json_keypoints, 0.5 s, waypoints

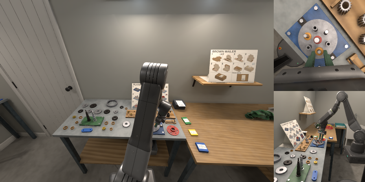R 459 -232 909, 14 16 -98, 74 -67 0, 27. Base. Camera -78 -9 1552, 87 -8 -48, -9 -100 0
{"arm": {"points": [442.8, -250.9, 1025.9, 442.0, -216.4, 908.7, 476.7, -247.9, 908.5]}, "base": [0.0, 0.0, 0.000]}

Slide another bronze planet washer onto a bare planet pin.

{"arm": {"points": [442.7, -251.4, 1012.6, 445.3, -220.0, 895.3, 473.2, -245.3, 895.2]}, "base": [0.0, 0.2, 0.000]}
